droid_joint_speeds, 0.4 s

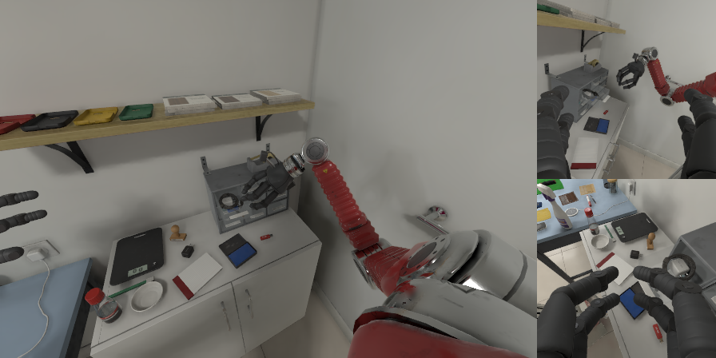R joints 16 35 17 120 -102 98 -119, 470 -300 309, 46 62 -64, 81 -59 0, 16, tips 18 -16 147, 18 16 146, -18 16 147, -18 -16 147. L joints 40 26 -6 109 -73 83 -111, 469 97 472, 2 -99 -14, -97 -5 25, 126, tips 18 74 147, 18 -74 147, -18 -74 147, -18 74 147. Torso joints 529. Camera 87 -57 673, 64 -53 -55, -64 -77 0

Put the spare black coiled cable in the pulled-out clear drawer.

done
